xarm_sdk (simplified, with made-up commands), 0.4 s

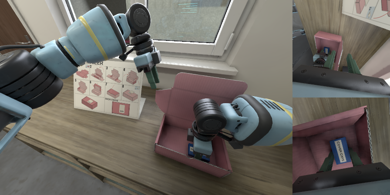R 413 -199 25, -5 -16 -99, -95 33 0, 47. L 582 -22 238, -11 -33 -94, 95 -32 0, 36. Base. Camera 235 3 443, 78 3 -63, 3 -100 0
right.set_servo_cartesian([413.4, -198.8, 25.2, -179.8, -9.7, -109.0])
right.set_gripper_position(364)
left.set_servo_cartesian([582.3, -21.6, 237.6, 179.8, 20.2, 71.4])
left.set_gripper_position(281)
base.move(0.0, 0.0, 0.0)

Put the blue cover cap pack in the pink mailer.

right.set_servo_cartesian([413.5, -199.2, 23.8, -179.7, -9.7, -108.9])
right.set_gripper_position(480)
left.set_servo_cartesian([582.4, -21.6, 237.4, 179.8, 20.2, 71.4])
base.move(0.1, 0.0, 0.0)
